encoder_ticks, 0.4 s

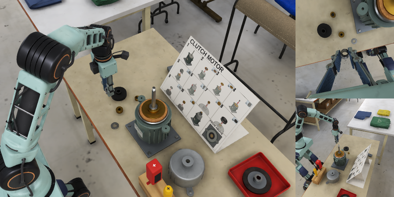R joints 2 25 39 107 -19 53 46, 428 227 195, 0 1 -100, 0 -100 -1, 25. Torso joints 307. Base. Camera 140 -520 1130, 33 52 -79, 84 -54 0
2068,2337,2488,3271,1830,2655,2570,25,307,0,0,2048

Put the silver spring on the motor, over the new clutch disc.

2161,2274,2497,3174,1897,2798,2428,14,307,0,0,2048
